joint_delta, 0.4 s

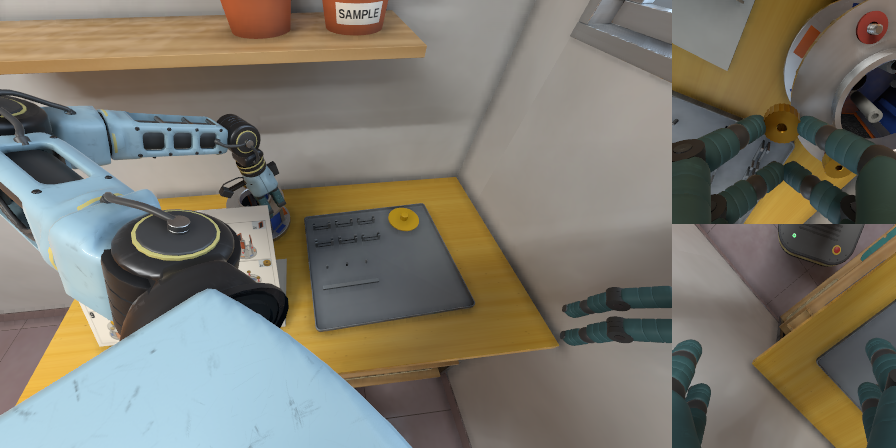R joints -46 147 64 110 -56 80 138, 402 -98 1161, 0 0 -100, -29 96 0, 112, tips 19 -66 131, 19 66 131, -19 66 131, -19 -66 131. L joints 66 117 -89 113 -87 58 79, 291 540 960, 14 -1 -99, 10 99 0, 19, tips 18 16 130, 19 -19 131, -19 -6 127, -19 6 127. Torso joints 771. Base. Head 49 50. Camera 102 61 1467, 42 49 -77, 76 -65 0

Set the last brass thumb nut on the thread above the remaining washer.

R499500500499499500500500i500500500m500500500 L489565474423543478610485t500488496i500521492m500507496r500493496 E499500
